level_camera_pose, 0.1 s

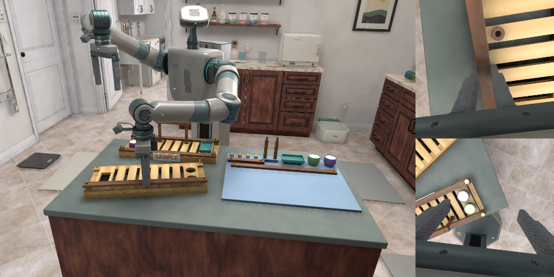R -421 318 1269, 0 100 0, -78 0 63, 128. L -206 574 922, 0 100 0, -12 0 99, 23. Base. Camera 636, 1 40 91, 100 -2 0
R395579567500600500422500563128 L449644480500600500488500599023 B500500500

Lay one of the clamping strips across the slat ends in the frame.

L449645481500600500488500599000
